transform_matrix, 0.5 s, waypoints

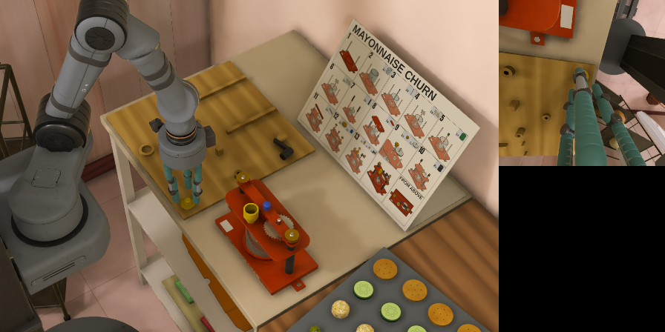R 364 -12 877, -1 0 -100, -61 -79 0, 38. Base. Camera -110 -977 2265, 35 53 -77, 83 -55 0
matrix: 0.795 -0.607 -0.005 0.364 -0.607 -0.795 -0.002 -0.012 -0.003 0.005 -1.000 0.877; gripper: 0.038
base: 0.000 0.000 0.000

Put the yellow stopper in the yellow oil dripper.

matrix: 0.789 -0.614 0.001 0.365 -0.614 -0.789 -0.005 -0.012 0.004 0.003 -1.000 0.850; gripper: 0.022
